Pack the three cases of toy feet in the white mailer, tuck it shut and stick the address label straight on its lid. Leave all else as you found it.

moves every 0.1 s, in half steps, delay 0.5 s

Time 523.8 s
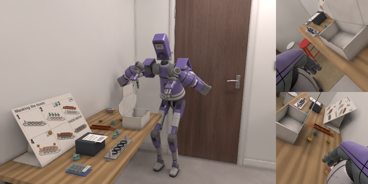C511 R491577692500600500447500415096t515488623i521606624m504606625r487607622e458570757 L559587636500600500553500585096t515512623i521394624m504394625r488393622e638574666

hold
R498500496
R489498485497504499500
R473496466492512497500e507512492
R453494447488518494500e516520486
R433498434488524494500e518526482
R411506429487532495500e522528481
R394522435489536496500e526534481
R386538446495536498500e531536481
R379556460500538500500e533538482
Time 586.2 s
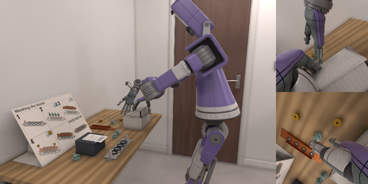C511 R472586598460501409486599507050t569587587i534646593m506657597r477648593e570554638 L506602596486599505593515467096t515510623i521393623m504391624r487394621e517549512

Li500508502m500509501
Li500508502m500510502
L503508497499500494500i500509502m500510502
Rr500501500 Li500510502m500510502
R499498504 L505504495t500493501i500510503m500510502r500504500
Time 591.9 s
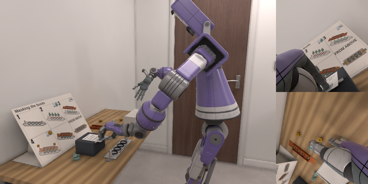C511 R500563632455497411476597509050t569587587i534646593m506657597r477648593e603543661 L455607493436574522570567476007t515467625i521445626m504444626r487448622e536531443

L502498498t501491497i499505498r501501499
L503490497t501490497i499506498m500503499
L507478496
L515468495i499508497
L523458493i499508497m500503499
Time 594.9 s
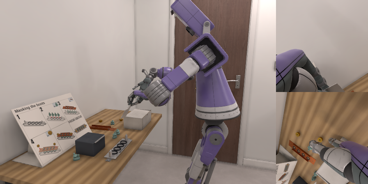C511 R500564632455497411476597509050t569587587i534646593m506657597r477648593e603543661 L489578560437574522570567476000t515462624i521451625m505449625r488449621e521545470

L521500581
L510500539500502500500
hold
hold
L500500500
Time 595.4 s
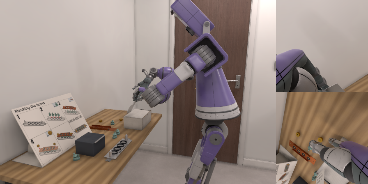C511 R500563632455497411476597509050t569587587i534646593m506657597r477648593e603543661 L496578588437574522570567476000t515462624i521451625m505449625r488449621e520554500

L498506502502498500500
L496518501506496499500
R498502492 L499526496508496498500
R496502480 L509528494
R493506465 L519528492
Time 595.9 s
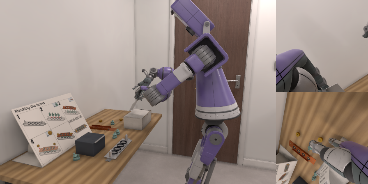C511 R500563632455497411476597509050t569587587i534646593m506657597r477648593e603543661 L499578599437574522570567475000t515462624i521451625m504449624r488449621e522556510

R488510452 L529532490e512512498
R486512442 L530532489
R485512438 L527534490
R485514440 L521534493
R486516442 L519534494
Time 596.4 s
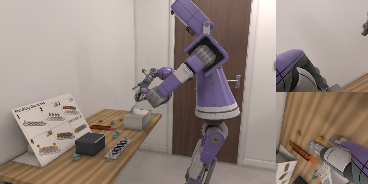C511 R499564630455497411476597509050t569587587i534646593m506657597r477648593e603543660 L499583599437574524571567480000t515462624i521451625m504449624r488449621e524558510

R486518442 L515532495
R486516442 L511530496
R486516446 L509528496
R488518453 L507526496e504504501
R493524465 L506520499
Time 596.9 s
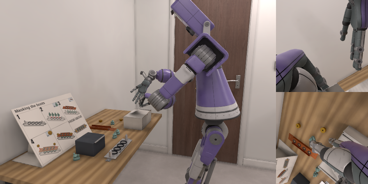C511 R496567615455497411476597509050t569587587i534646593m506657597r477648593e600547657 L506592596437574524571567480000t515462624i521451625m504449624r488449621e528562509

R496530482
R499530496 L502504500
R500526500
R500518502
hold
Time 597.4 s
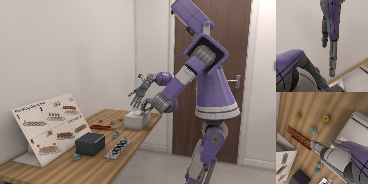C511 R492572600455497411476597509050t569587587i534646593m506657597r477648593e595552653 L510600595437574524571567480000t515462624i521451625m504449624r488449621e531565509

R500508500m498503496r500501499
Rm498504495
Rm498505494r500502497
Rm498506493 L498498500t500496499i500504499m500502499
Rm497506492r500503496 L494496501t499500500i500501500m500501500
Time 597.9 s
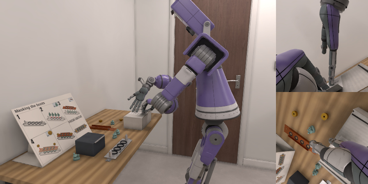C511 R492578598455497411475596509048t569587587i534646593m507654601r477648594e594555651 L510601595437574524571567480000t515462624i521451625m504449624r488448621e532566509

Rm497507491r500503495 L493496504t500501500i500499500m500499500r500499500
Rm497507490 L492496502t500501500i500498500m500498500r500498500
Rm496507490 L492496502t500502500i500494501m500497500r500497500
Rm496507489r500503495 L492496502t500502499i500494500m500496500r500496500
Rm496507490r500501498 L492496502t500509500i500482500m500490501r500491500
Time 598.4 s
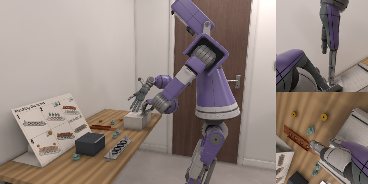C511 R492578598454498411476597510048t569587587i534646593m507654602r477647594e594554651 L510601595437574524571567480000t515462624i521451625m504449624r488448621e532566509

Rm496508488r500501499 L494496501t500513500m500488501r500490500
Rm496508487 L500498500t500513500r500491501
Rm496509486r500501499 L506498499t500509499
L513498495t500505500m500498500
Rm497508487 L519496494t499502500
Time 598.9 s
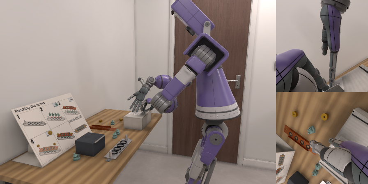C511 R491578598454497411475596510048t569587587i534646593m506654601r477648594e594555651 L509600595437574524571567480003t515465624i521449626m504446624r488445621e531565509

Rm500509485 L523496493
Rm501510484 L525496495500502498500t499500500
R500510502m502510483 L521496493t500495500
Rm503509485 L521494492t500493500
Rm503509484 L517496494
